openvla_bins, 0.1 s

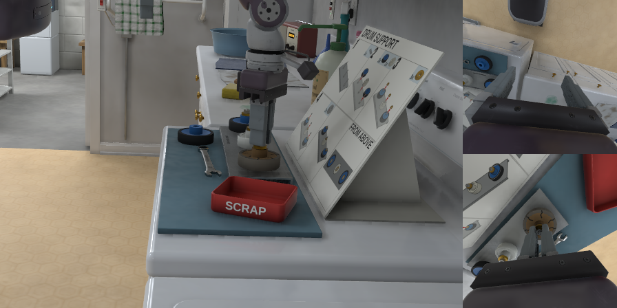R 52 -30 1162, -5 96 28, -47 22 -85, 12. L -200 -335 1539, -5 96 28, -14 -28 95, 94. Base. Camera 370, 6 -96 -28

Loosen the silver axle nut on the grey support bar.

128 129 128 128 127 128 0 128 128 128 128 128 128 255 128 128 128
